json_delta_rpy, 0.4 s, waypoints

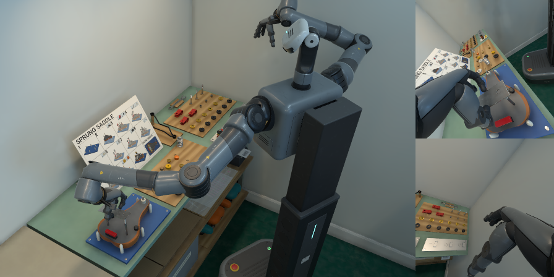R 551 -253 501, 0 0 -100, 100 0 0, 96, tips 17 -13 122, 29 106 123, 6 107 125, -18 107 121. L 208 680 158, -2 1 -100, -61 79 2, 19, tips 16 -21 108, 26 -69 110, 6 -45 63, -14 -43 57. Base. Camera -789 953 1287, 65 -44 -62, -54 -84 3

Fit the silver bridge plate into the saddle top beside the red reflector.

{"right": {"position": {"x": -0.1, "y": -0.3, "z": 0.0}}, "left": {"position": {"x": -0.6, "y": -1.1, "z": -2.6}, "rotation": {"roll": 3.8, "pitch": -8.1, "yaw": -0.3}, "grip": 0.04, "thumb": {"thumb_x": 0.9, "thumb_y": -7.6, "thumb_z": -2.8}, "index": {"index_x": -1.0, "index_y": 9.2, "index_z": -3.7}, "middle": {"middle_x": 0.0, "middle_y": 0.0, "middle_z": -0.1}, "ring": {"ring_x": 0.1, "ring_y": -0.1, "ring_z": 0.0}}, "base": {"forward": 0.1, "left": 0.0, "turn_left": 0.0}}
